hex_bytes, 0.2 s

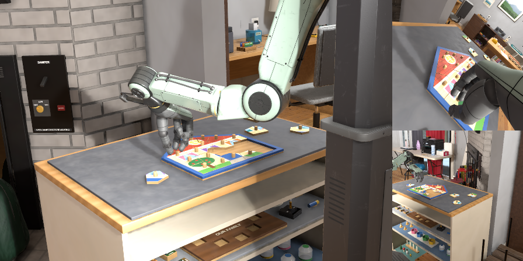R -92 539 1498, 1 100 1, 62 -1 78, 19, tips 19 37 149, 31 75 150, 8 75 150, -13 48 80. Base. Camera 615, -1 31 95, 100 5 0

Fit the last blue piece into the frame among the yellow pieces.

7DC60C8428037FD684D5D800800800800800800800800800800800800800800800
